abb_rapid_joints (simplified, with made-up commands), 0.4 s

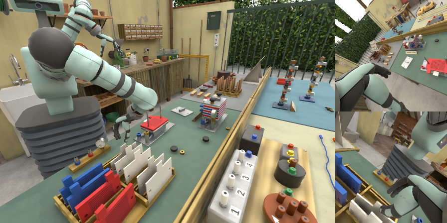R joints 50 108 -83 111 -81 94 35, 192 -460 169, -22 -14 -97, -51 86 -1, 30, tips 13 18 105, 18 61 106, 3 61 106. L joints 146 38 -85 120 -104 96 -97, 283 -47 452, -1 1 -100, -100 -3 1, 81, tips 13 10 103, 18 -89 104, 3 -90 105. Torso joints 317. Base. Camera 106 -1010 537, 43 79 -44, 87 -49 -3
T_ROB_R: MoveAbsJ [49.7,108.5,-83.0,110.7,-80.9,94.0,34.7], v10, fine, tool0;
T_ROB_R: g_MoveTo 30.3;
T_ROB_R: Set_thumb [12.6,18.1,104.8];
T_ROB_R: Set_index [17.6,60.9,105.8];
T_ROB_R: Set_middle [3.2,61.2,105.7];
T_ROB_L: MoveAbsJ [145.6,38.2,-85.5,119.9,-103.9,95.8,-97.3], v10, fine, tool0;
T_ROB_L: g_MoveTo 80.6;
T_ROB_L: Set_thumb [12.7,10.3,103.3];
T_ROB_L: Set_index [17.8,-89.1,104.2];
T_ROB_L: Set_middle [3.4,-89.6,105.2];
Set_torso [316.7];
Set_base [0.0,0.0,0.0];

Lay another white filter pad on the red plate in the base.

T_ROB_R: MoveAbsJ [47.0,104.5,-84.4,108.1,-80.0,89.5,35.1], v80, fine, tool0;
T_ROB_R: g_MoveTo 13.8;
T_ROB_R: Set_thumb [13.2,29.5,103.3];
T_ROB_R: Set_index [17.6,49.5,103.9];
T_ROB_R: Set_middle [3.2,52.5,104.8];
Set_base [0.1,0.1,0.0];
